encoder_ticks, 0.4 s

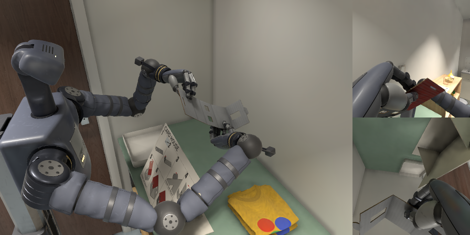R joints 64 15 -36 64 107 -86 147, 625 25 386, 12 97 20, -44 24 -87, 0, tips 15 40 123, 21 52 126, 5 50 125, -13 47 121, -27 49 110. L joints 56 30 -25 122 65 -59 52, 494 14 529, 11 -85 -52, -80 24 -56, 0, tips 15 -42 124, 23 -52 125, 7 -53 125, -10 -41 58, -21 -40 53. Torso joints 762. Camera 326 -862 993, 12 85 -52, 98 -18 -6
2771,2220,1642,2773,3266,1074,3717,0,15,40,123,21,52,126,5,50,125,-13,47,121,-27,49,110,2687,2391,1769,3440,2788,1375,2639,0,15,-42,124,23,-52,125,7,-53,125,-10,-41,58,-21,-40,53,762

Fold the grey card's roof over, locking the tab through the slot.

2764,2234,1632,2824,3193,1136,3639,0,16,72,106,19,24,110,4,46,123,-11,41,118,-27,49,110,2718,2353,1757,3440,2648,1266,2877,0,21,-77,104,19,-34,116,5,-36,115,-10,-42,56,-21,-41,51,762
